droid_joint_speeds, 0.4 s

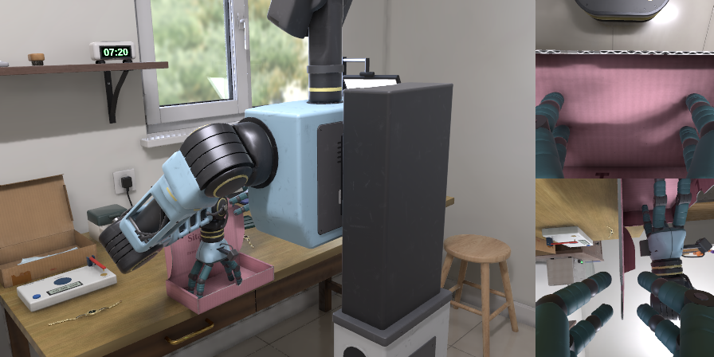R joints 49 51 -61 84 -42 63 6, 491 -109 186, -4 94 -34, -100 -2 8, 24, tips 19 -20 131, 19 20 131, -19 20 131, -19 -20 131. L joints 48 19 -76 93 -130 90 160, 404 21 13, 0 0 -100, -1 100 0, 112, tips 19 66 131, 19 -66 131, -19 -66 131, -19 66 131. Torso joints 690. Base. Camera -535 673 584, 72 -65 -25, -67 -74 -3

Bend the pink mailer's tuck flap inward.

[-0.10, 0.02, 0.06, 0.17, -0.10, -0.22, -0.27, 0.79, 0.000, 0.000, 0.000, 0.000, 0.000, 0.000, 0.000, 0.000, 0.000, 0.000, 0.000, 0.000, 0.00, 0.00, 0.00, 0.00, 0.00, 0.00, 0.00, 0.10, 0.000, 0.000, 0.000, 0.000, 0.000, 0.000, 0.000, 0.000, 0.000, 0.000, 0.000, 0.000, 0.000, 0.000, 0.000, 0.000]
